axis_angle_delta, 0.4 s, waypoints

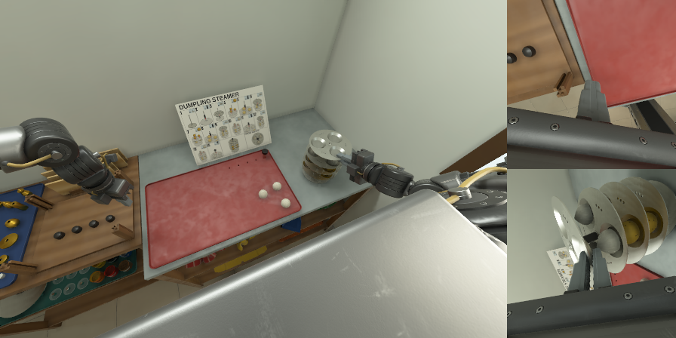R 408 -510 197, 89 0 -46, -46 2 -89, 7. L 520 267 187, 0 0 -100, -50 -87 0, 0. Base. Head -22 54. Camera 118 -28 745, 54 -22 -81, -37 -93 0

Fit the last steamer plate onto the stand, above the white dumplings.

right position: 0.0 0.0 -1.1; rotation: 0.00 -0.99 0.12 0.2; gripper: 0.0
left position: 0.0 0.0 0.0; gripper: 0.0
base: 0.0 0.0 0.0
head: -0.1 0.0
